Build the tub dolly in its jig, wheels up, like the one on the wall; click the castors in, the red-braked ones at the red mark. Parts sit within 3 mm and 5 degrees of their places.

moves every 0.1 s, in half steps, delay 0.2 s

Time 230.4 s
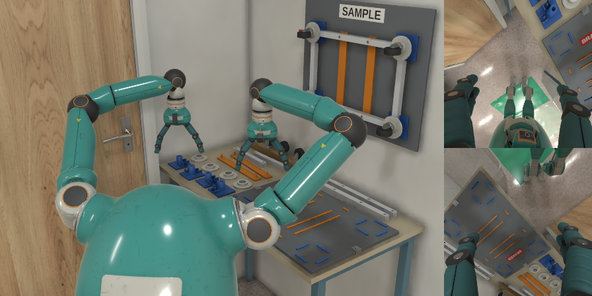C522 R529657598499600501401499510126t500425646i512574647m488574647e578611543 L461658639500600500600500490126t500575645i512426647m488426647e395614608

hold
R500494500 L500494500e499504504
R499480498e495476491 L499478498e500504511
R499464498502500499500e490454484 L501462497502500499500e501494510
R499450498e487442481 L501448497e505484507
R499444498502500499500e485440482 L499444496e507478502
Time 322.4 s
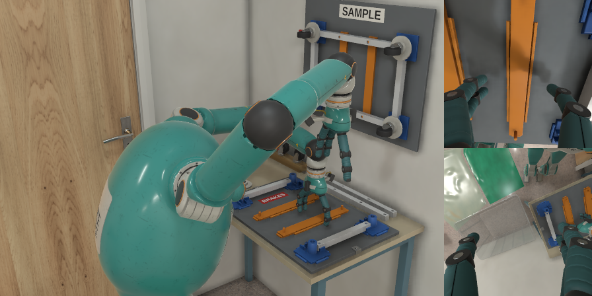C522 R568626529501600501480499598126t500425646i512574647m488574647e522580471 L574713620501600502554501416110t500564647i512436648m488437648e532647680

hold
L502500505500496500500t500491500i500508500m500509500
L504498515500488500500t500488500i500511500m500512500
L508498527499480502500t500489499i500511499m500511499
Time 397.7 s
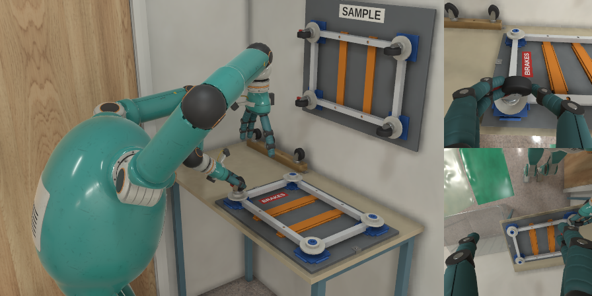C522 R524626566500600501460499591126t500425646i512574647m488574647e491580500 L511698653566562543554501416039t500528644i512471646m488471646e468632696

L499492502
L502492501
hold
L500496500
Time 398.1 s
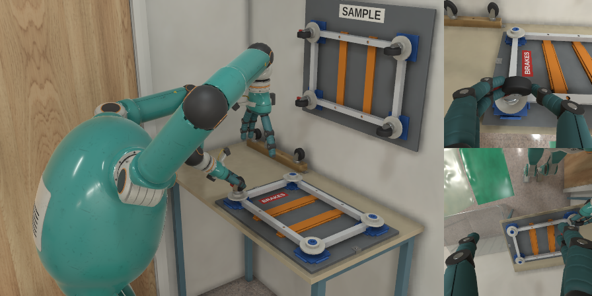C522 R525626567500600501460499591126t500425646i512574647m488574647e492580500 L511698653564564542554501416039t500528644i512471646m488471646e468631697

hold
hold
hold
L498504499t500478492i500518495m500519495
L500506500t500499500i500501500m500501500
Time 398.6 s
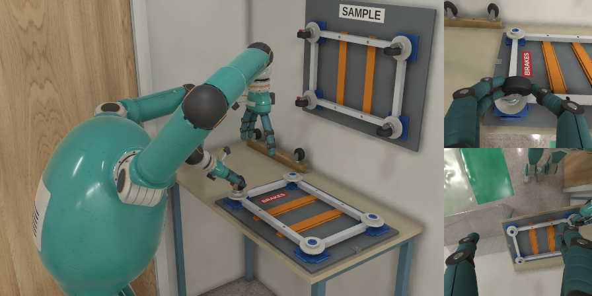C522 R525626567500600501460499591126t500425646i512574647m488574647e491580500 L511697654565564542554501416039t500527644i512471646m488471646e468630697

L500504500t500501500i500499500m500499500
Lt500502500i500497500m500497500
Lt500503500i500497500m500497500
L500500500t500508500i500492500m500492500
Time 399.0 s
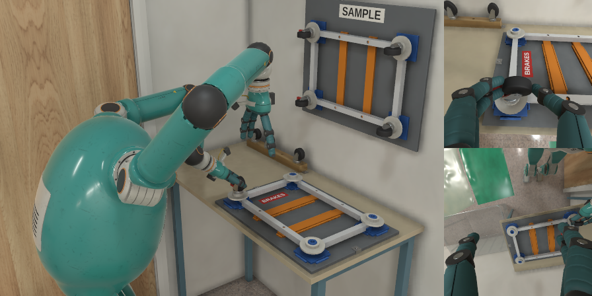C522 R525626567500600501460499591126t500425646i512574647m488574647e491580500 L511698653565564542554501416044t500530645i512469646m488469647e468631697

Lt500518501i500485500m500485500
L500496500t500515501m500487500
L500484500
L500468500
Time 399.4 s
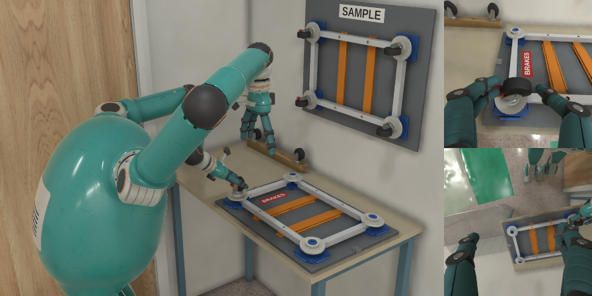C522 R525626567500600501460499591126t500425646i512574647m488574647e491580500 L511697653565564542554501416066t500542645i512459647m488458647e468631697

L500450500
L500438500
L500448500
L499466502
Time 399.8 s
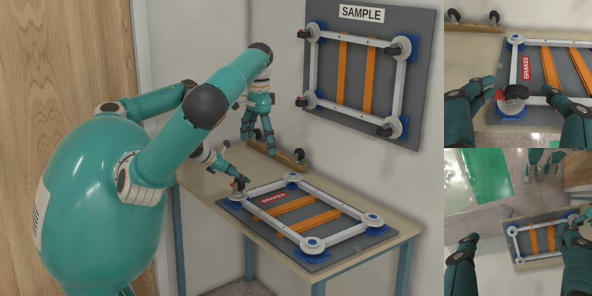C522 R525626567500600501460499591126t500425646i512574647m488574647e491580500 L511689653565563542554501416077t500548645i512454646m488453647e467627698

L500484500
hold
hold
hold
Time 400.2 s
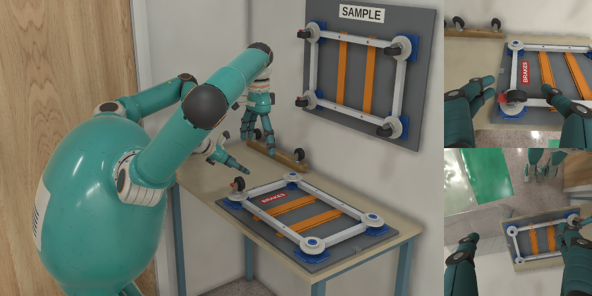C522 R525626567500600501460499591126t500425646i512574647m488574647e491580500 L511682653565564542554501416077t500548645i512454646m488453647e465621698

B503498496
B512492485
B524484470
B534475455
B542469445
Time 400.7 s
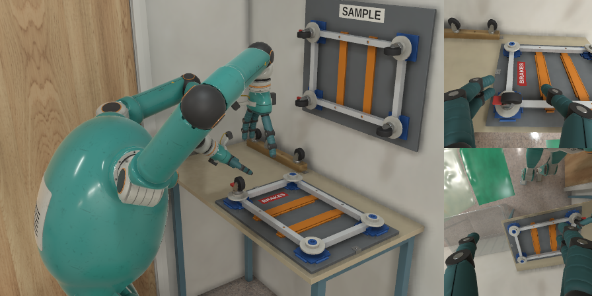C522 R526625563501600501462500593126t500425646i512574647m488574647e492580499 L516682650566563540551501414077t500548645i512454646m488453647e469621697

B545467441
B544468442
B539471447
B532477457
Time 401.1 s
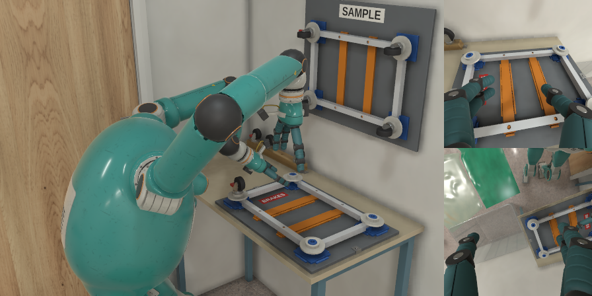C522 R545626539501600501478499598126t500425646i512574647m488574647e498580483 L548683627571564529537501407077t500548645i512454646m488453647e506621682

B522485472
B509494488
hold
hold
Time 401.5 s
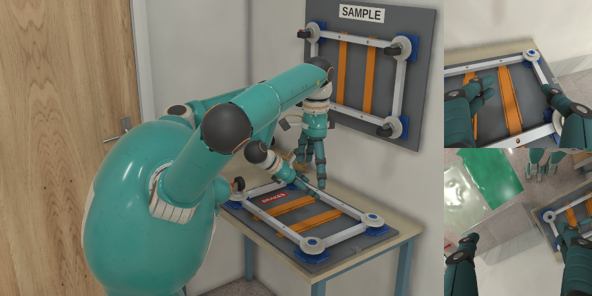C522 R554626521500600501489499599126t500425646i512574647m488574647e501580469 L568683608574564521526501403077t500548645i512454646m488453647e535621666

hold
hold
hold
hold
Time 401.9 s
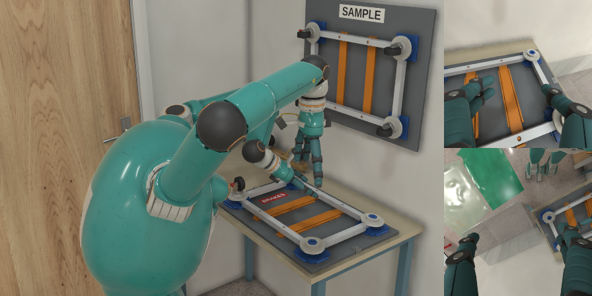C522 R552626522501600501489499599126t500425646i512574647m488574647e501580469 L566682609574564521526501403077t500548645i512454646m488453647e535621665

hold
L503500518
L508502539500498500500
L513504568500496500500
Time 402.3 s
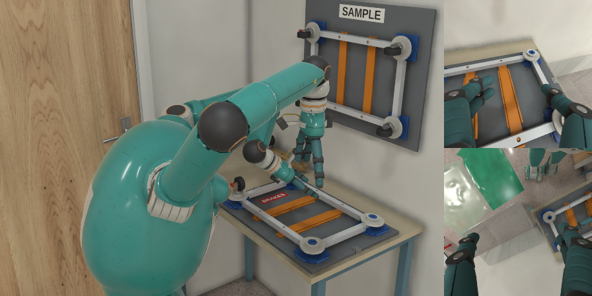C522 R553626522501600501489499599126t500425646i512574647m488574647e501580469 L566682609574564521526501403077t500548645i512454646m488453647e536621665

L515506589499494502500
L515506602499494502500
L514504604500496500500e423488586
L510504604500496500500e417486580
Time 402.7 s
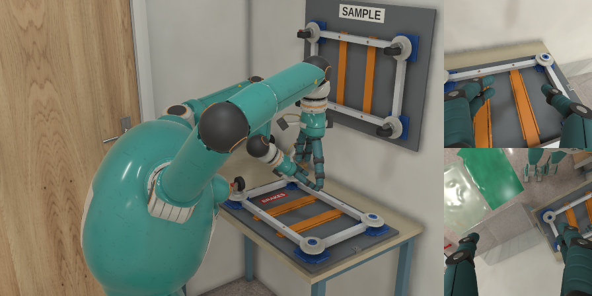C522 R553626522501600501489499599126t500425646i512574647m488574647e501580469 L569683625573564523529501404077t500548645i512454646m488453647e528621678

L506504603498494499500e413490572
L500504603498494499500e410494561
L496502602500494500500
L492506601499494502500
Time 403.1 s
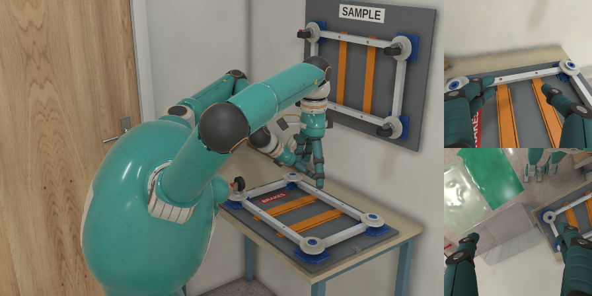C522 R553626522501600501489499599126t500425646i512574647m488574647e501580469 L571684647572564525533500406077t500548645i512454646m488453647e510618696

L489506602499494502500
L489504602500494500500
L490504600500494500500
L490504600500494500500
